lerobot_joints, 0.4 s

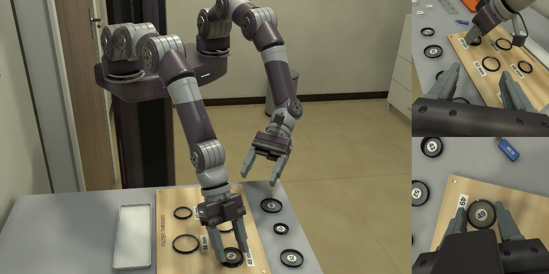R joints 10 76 -1 62 -2 12 1, 690 -304 816, 50 -10 -86, -17 -99 1, 51. L joints -15 58 28 59 101 47 40, 593 -121 890, 31 -82 -48, -94 -35 0, 68. Torso joints 718. Camera 1189 -803 1491, -67 57 -48, 65 76 0
{"right_j1.pos": 10.3, "right_j2.pos": 76.1, "right_j3.pos": -0.8, "right_j4.pos": 62.0, "right_j5.pos": -1.7, "right_j6.pos": 12.3, "right_j7.pos": 0.9, "right_grip.pos": 54, "left_j1.pos": -15.3, "left_j2.pos": 58.2, "left_j3.pos": 27.8, "left_j4.pos": 58.9, "left_j5.pos": 101.5, "left_j6.pos": 46.6, "left_j7.pos": 39.8, "left_grip.pos": 73, "t1.pos": 717.5}

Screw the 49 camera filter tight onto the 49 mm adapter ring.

{"right_j1.pos": 5.0, "right_j2.pos": 78.5, "right_j3.pos": 1.9, "right_j4.pos": 51.4, "right_j5.pos": -37.1, "right_j6.pos": 27.0, "right_j7.pos": 63.7, "right_grip.pos": 49, "left_j1.pos": -15.3, "left_j2.pos": 58.2, "left_j3.pos": 27.8, "left_j4.pos": 58.9, "left_j5.pos": 101.5, "left_j6.pos": 46.6, "left_j7.pos": 39.8, "left_grip.pos": 73, "t1.pos": 717.5}
